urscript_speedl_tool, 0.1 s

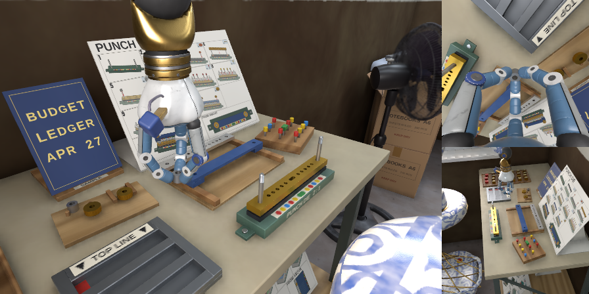R -71 228 373, -1 100 0, -82 -1 57, 12, tips 0 -14 146, 12 7 146, -12 7 146. Base. Camera 1126, -1 44 90, 100 2 0

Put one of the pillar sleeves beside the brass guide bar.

speedl(in_tool([-0.109, -0.172, -0.055, 0.00, 0.00, 0.00]), a=5)
rq_move(255)
set_thumb([0.000, 0.000, 0.000])
set_index([0.000, 0.000, 0.000])
set_middle([0.000, 0.000, 0.000])
set_base([0.000, 0.000, 0.00])
